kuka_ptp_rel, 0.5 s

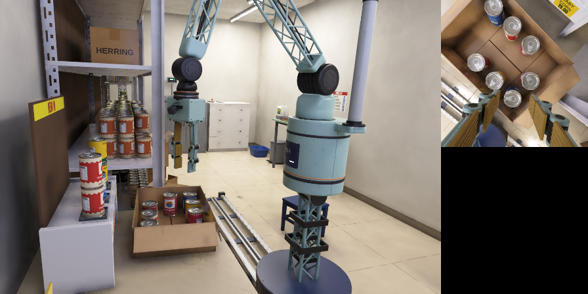R joints -14 43 119 1 17 -19, 676 165 949, 1 1 -100, 54 -84 0, 60. Torso joints 250. Base. Camera 869 1215 1244, -29 -93 -21, -96 29 4

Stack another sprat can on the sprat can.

PTP_REL {A1 0.24, A2 4.86, A3 1.53, A4 -0.08, A5 -6.53, A6 -6.57}
